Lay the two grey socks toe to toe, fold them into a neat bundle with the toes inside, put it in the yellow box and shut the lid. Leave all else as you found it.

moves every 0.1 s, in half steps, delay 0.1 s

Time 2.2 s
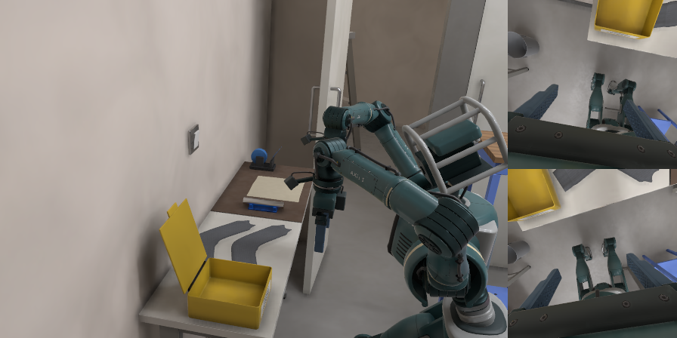C521 R562639553499600500527500596110e606598613 L548642488501600500527500596110e590599427

hold
R500494500 L500494500
R500480500e500482500 L500480500e500482500
R500464500e500464500 L500464500e500464500
R500452500e500454500 L500452500e500454500
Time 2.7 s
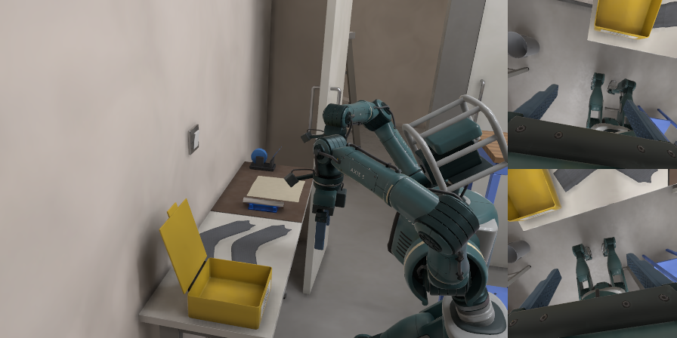C521 R562636553500600500527500596110e606597613 L548639488501600500527500596110e590598427

R500450500e500454498 L500450500e502454502
R500450500e500456498 L500450500e502454502
R500456500e500456500 L500456500e500456500
R500468500e500458504 L500468500e498460496
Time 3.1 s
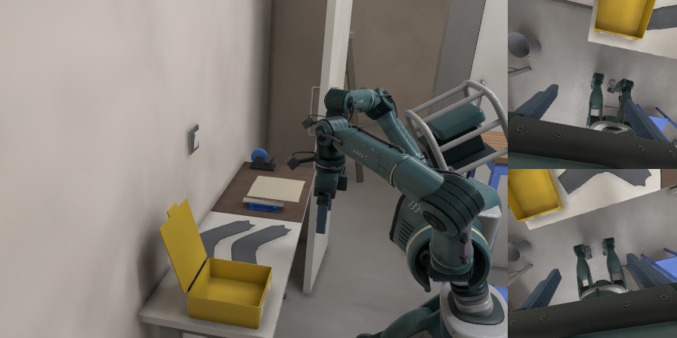C521 R562626553499600500527500596110e606588612 L548629488501600500527500596110e590588428

R500486500e500474504 Le498476496
hold
hold
L500498500
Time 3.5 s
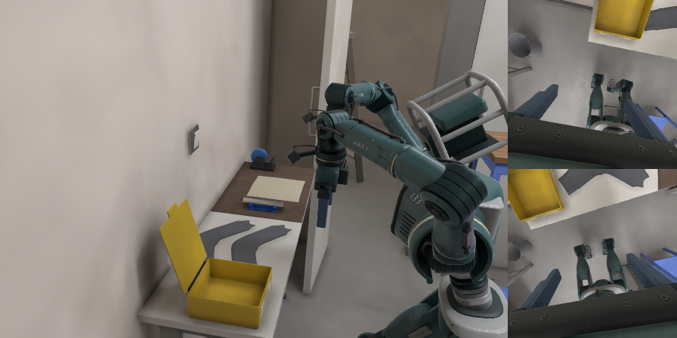C521 R562623553500600501527500596110e606582613 L548626488501600500527500596110e590582427

hold
hold
B502497500
B504492500
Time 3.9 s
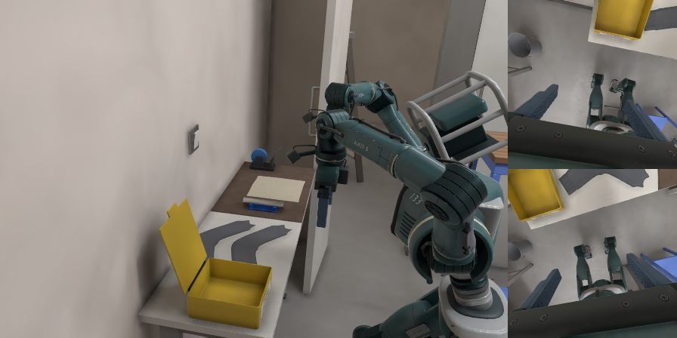C521 R562623553499600500527500596110e606582613 L548626488501600500527500596110e590582427

B507487500
B510481500
B514476499
B516472499
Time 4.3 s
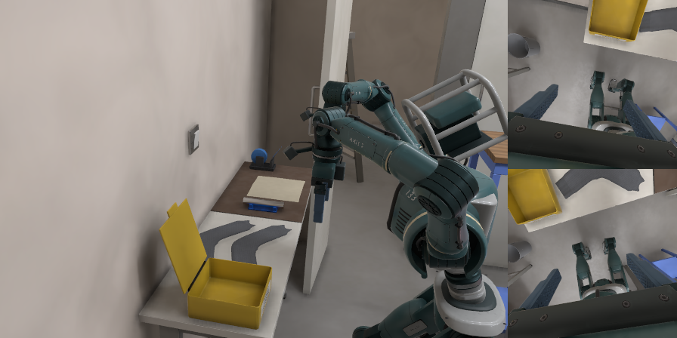C521 R560623560499600501527500596110e604582618 L546626495501600500527500596110e589582433

B518469499
B519466500
B520464500
B520463499
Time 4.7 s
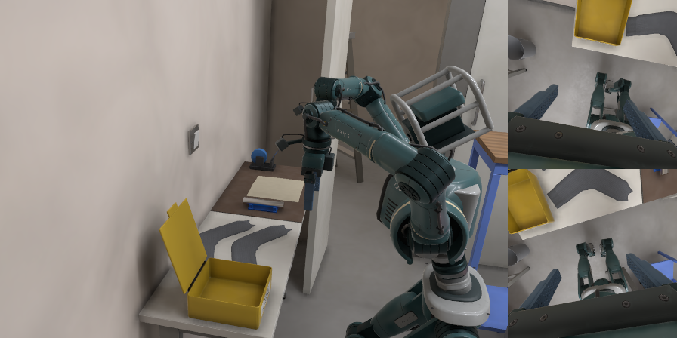C521 R556623575499600501527500596110e601582633 L542626510501600500527500596110e585582447

B521463499
B521463499
B520465499
B518467499
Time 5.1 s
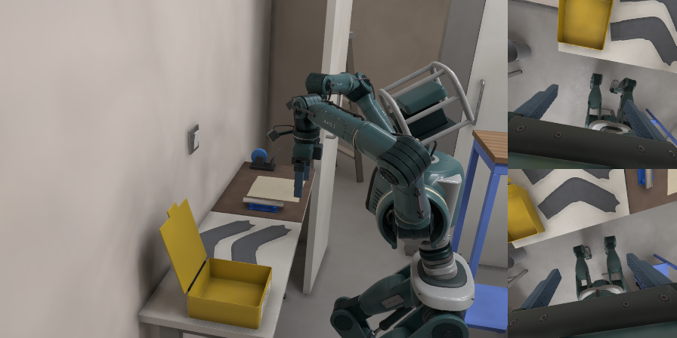C521 R552623593499600500528500596110e597582650 L538626528501600500527500596110e580582465

B516471500
B514474500
B512479500
B509484500
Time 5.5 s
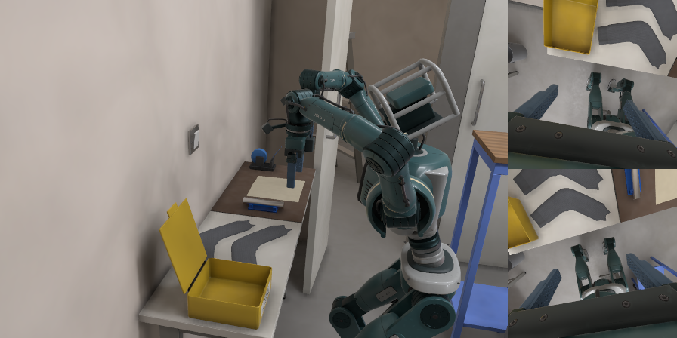C521 R549623607500600500528500596110e594582665 L534626542501600500527500596110e577582479

B506489500
hold
hold
hold
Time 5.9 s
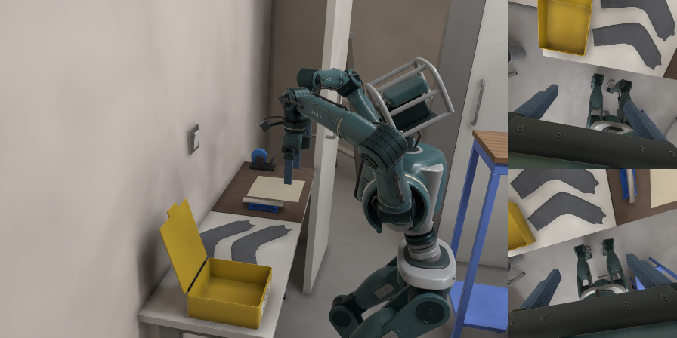C521 R548623611500600500528500596110e592582670 L533626546501600500527500596110e575582485

hold
hold
hold
E500510
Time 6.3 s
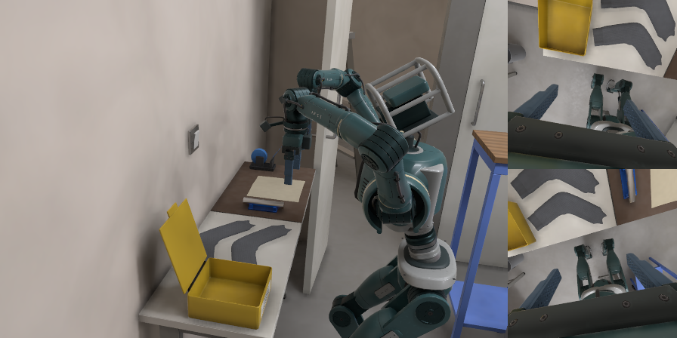C521 R548623611499600500528500596110e592582670 L533626546501600500527500596110e575582485

E501530
E502548
E502549
hold
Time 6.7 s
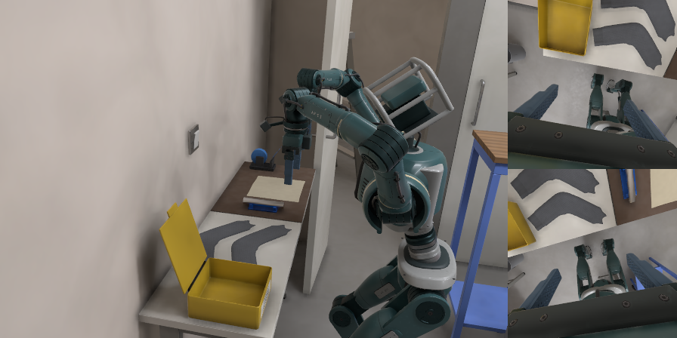C521 R548623611499600500528500596110e592582670 L533626546501600500527500596110e575582485

hold
hold
hold
hold
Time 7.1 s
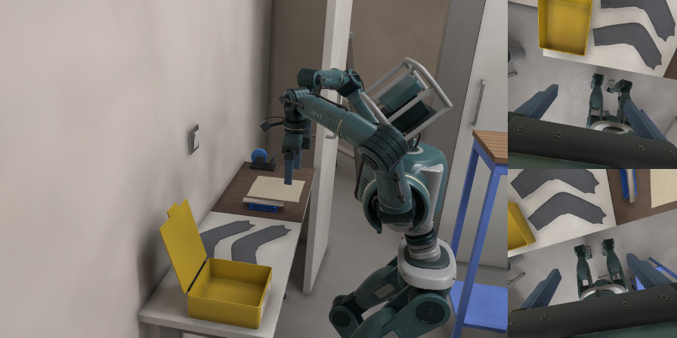C521 R548623611499600500528500596110e592582670 L533626546501600500527500596110e575582485

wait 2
R490520506500504500460 L499518482500494500460
R476542515500510500460 L499540462500488500460
R465562523498516500460 L500562440500484500460
R455578530498520500460 L500574426500480500460
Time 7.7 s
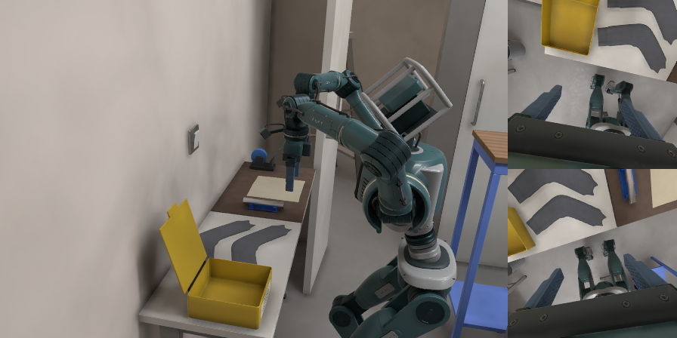C521 R545629613499600500532500595097e591584671 L533631541501600500522500598094e576585481

R451586532498520500460e479530519 L499580420500476500460
R451588532500520500460e478530515 L499582420500476500460
R451588532500520502460e478532513 L499582420500476500460
R453584532500520502465e476534511 L499578424500478500468
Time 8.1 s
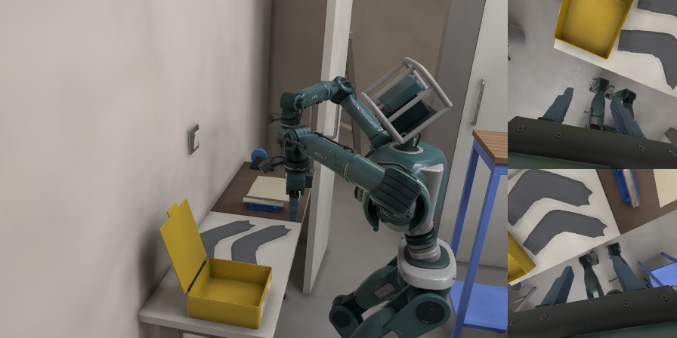C521 R535647620500600500546501589061e586590675 L534648524500600501505499600058e579600467

R465560523498516502500e484526509 L500558444500484500500
R480532513e490514504 L501532470498492500500
R488520508500504500500 L501518482498494500500
R490518508500504500500 L499514482
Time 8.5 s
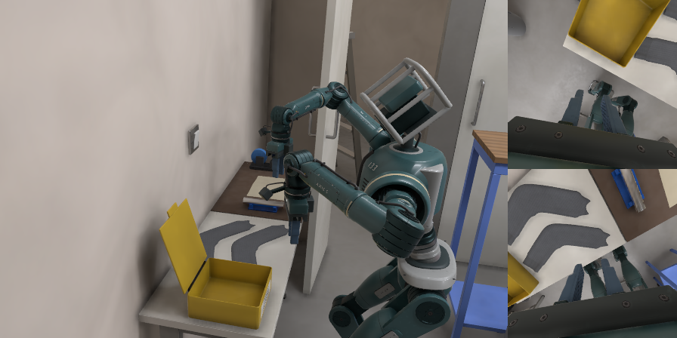C521 R528658624499600499554502584030e583596677 L534659514500600501495499600030e581619458

R490518506500506500500 L499516482500496500500
R490518506 L499518482500494500500
R490518506500504500500 L499518484500494500500
R488518506500504500500 L498516488498498500500e504518496
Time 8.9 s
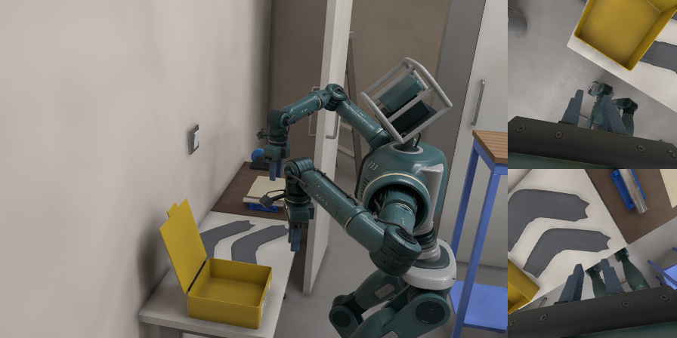C521 R526662625499600499556502583030e581597677 L534662510500600501491499600030e580630456

R488518506500506502500 L500516488498498500500e528464495
R482532513500508502500 L501528472500490500500e562424494
R471556521498514500500 L498554448502480500500e580422495
R457576527498518500500 L486572446502472502500e550464498
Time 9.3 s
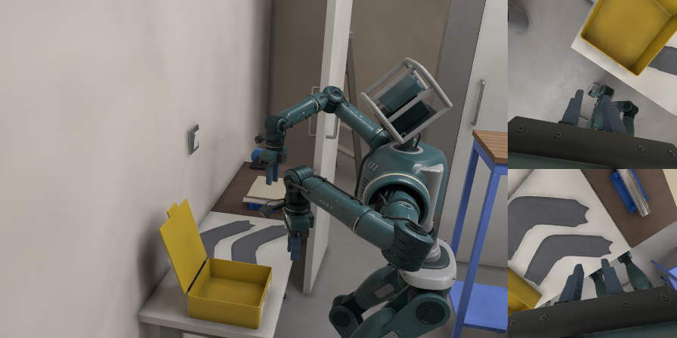C521 R523668628498600499561502579030e580600678 L533668506500600501486499599030e586626455

R451588530500520500500 L461570481500462502500e482526499
R451588528500520500500 L443556524500460500500
R455576524498516502500 L444530554500466500500
R463566519498514502500 L450508566500474500500e391646538
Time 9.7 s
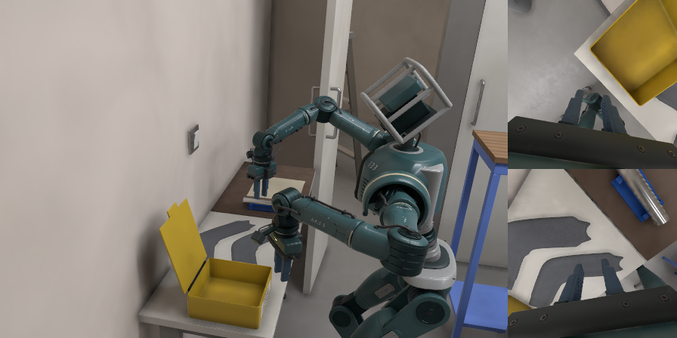C521 R513686634498600498571503570030e574609677 L525681504500600501461499592030e585629455

R466560515500512502500 L447498576500476500500e388614560
R466560513500512500500 L437496590500474502500e388572574
R468552509500510502500 L435496596500472502500e397530577
R476540507500508502500 L435496598500472502500e407506579
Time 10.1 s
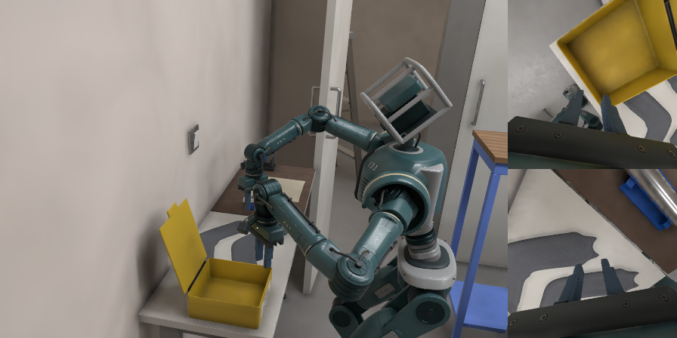C521 R506699637498600498577503563030e569618674 L513681521499600501444498583030e562653466

R486524504 L433494598500472502500e418486575
R494510502500502500500 L433496596502472502500e428472574
L435496596502470502500e435462578
L435498594502470502500e443460580
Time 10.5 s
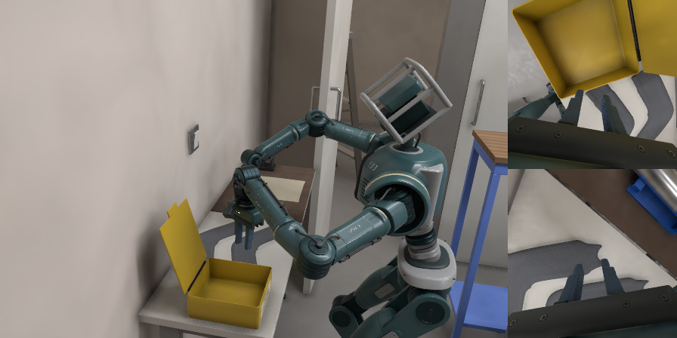C521 R503703637497600498579504561030e567623673 L499680542498600501428498570030e543651482

L433506590502470502500e451472584
L431518588502468502500
L433540578504466502500
L438566562504466502500
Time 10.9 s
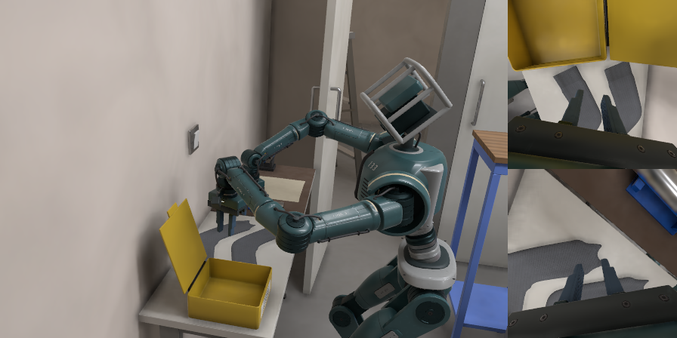C521 R503703637497600498579504561030e567622673 L484682561497600500414497551030e532645501

L449580538502468502500
L463580519502474502500
L474570509502480500500
L482556503502486500500
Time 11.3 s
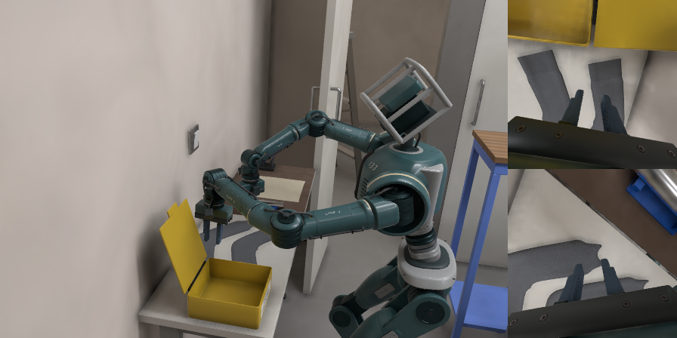C521 R503703637497600498579504561030e567622673 L475697568496600500405497532030e529650514

L488532502502492502500
L496516500
hold
L500500498
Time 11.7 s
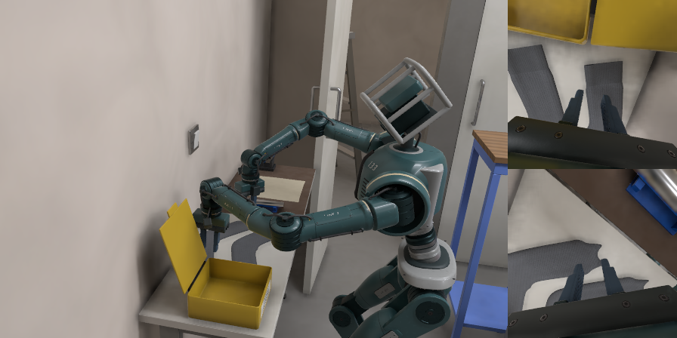C521 R503703637497600498579504561030e567622673 L473703569496600501404496527030e529654517

hold
hold
R500504500 L500504498
R502518498 L500518490500502500500
R504534494500498500500 L499534482500506500500
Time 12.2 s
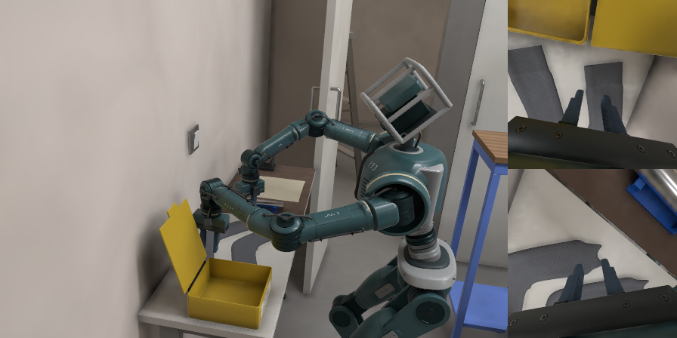C521 R503703637497600498579504561030e567623673 L473703568496600501404496527030e529654516

R504544492 L497546478500506500500
R502544494 L497546482500506500500
R500538496 L500540488
R500530498 L500530496
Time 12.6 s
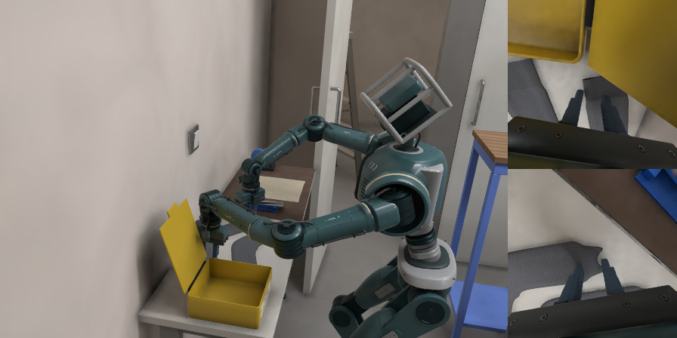C521 R504712636497600498579503562030e565627672 L473712564496600501405496531030e530658514

R500520500 L500520500
R500510502 L500510500
R500512502 L500506500
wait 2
R498512498500498500490 L496506502500500498490
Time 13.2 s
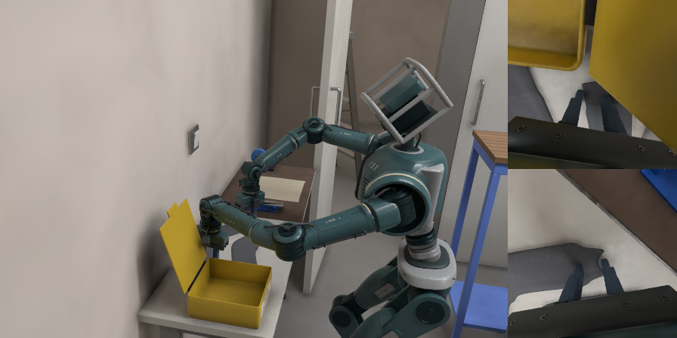C521 R504714636497600498579504562030e565629671 L473715564496600501405495531030e531660514

R494512496500498500490 L492506502500500498490
R490512492500500500490 L488506504500500500490
R492512492500500500490 L486506504500500500490
R492512492500500500490 L488506504500500500490
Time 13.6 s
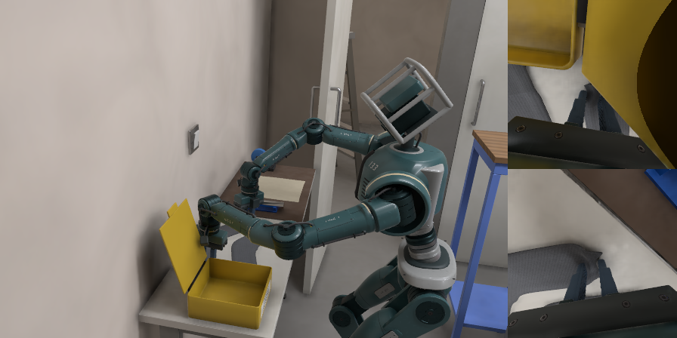C521 R503715635497600498578504562020e564630670 L471715565496600501405496531020e530659515

R496512496500500498494 L492506502500500500494
R498512498500500498495 L494506502500500500495
R500512500 L496506500
hold
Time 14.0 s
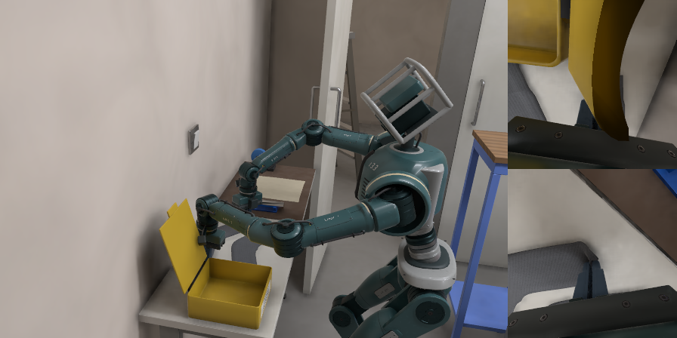C521 R501714634496600497578504562003e563631669 L470715565496600501405496531004e530659517

hold
R506488502 L504484500
R512464502 L510458500
R518432503 L518430501
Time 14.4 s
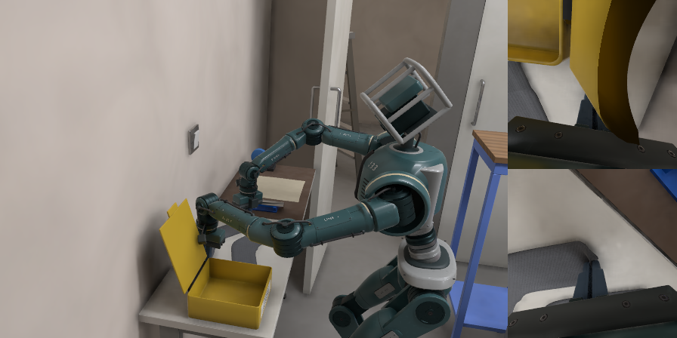C521 R502713634497600498578504562003e564630669 L470713565496600501405496531003e530659517

R528414505 L530414501
R542412509500498500500 L544416503
R558422510e541436539 L558426500e505474462
R572442504500498500500e545442537 L572446494500498498500e512482454
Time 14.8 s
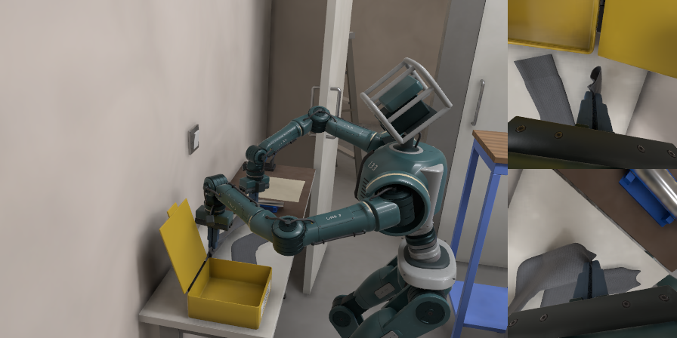C521 R509696635496600497578504563003e569619675 L477696566496600501405495531003e530654511

R580464493500496498500e543454535 L582468485
R581502479500496498500 L583506475500498498500
R575536471 L575538469
R565564472500498498500 L565564470
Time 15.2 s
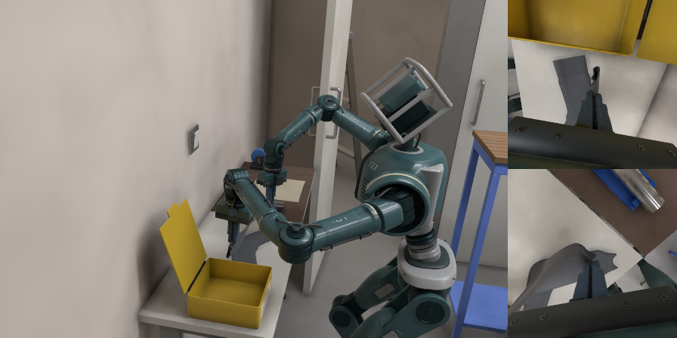C521 R525692633496600497576504565003e577609682 L494692562496600501405495530003e533653500

R553574476 L553576476
R537572483500498500500 L537576483
R526566489e484518489 L524568487
R516550493 L516550493
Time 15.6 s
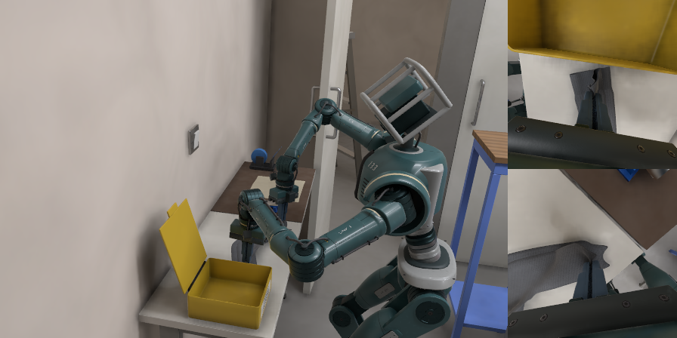C521 R535706628497600497575504565003e576613682 L504707557496600501405496530003e539659491

R510534496 L510534496
R504518498 L504518498
hold
L500502500
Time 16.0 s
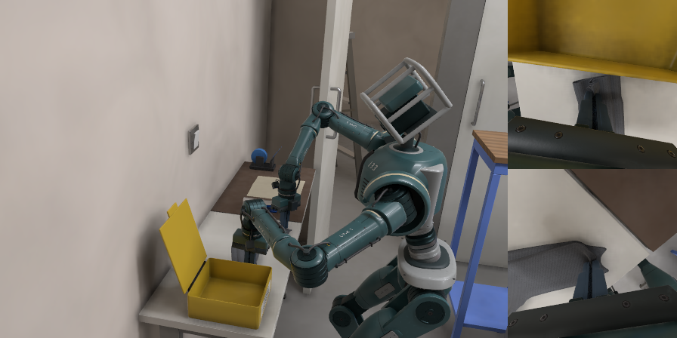C521 R537713627497600497575504565003e573615681 L506713557496600501405496530003e542662489

hold
R500500500500500500535 L500500500500498500518
R504500504 L502500498
R508498508e506510514 L506500498500500500500
R512496512e511514522 L508498498
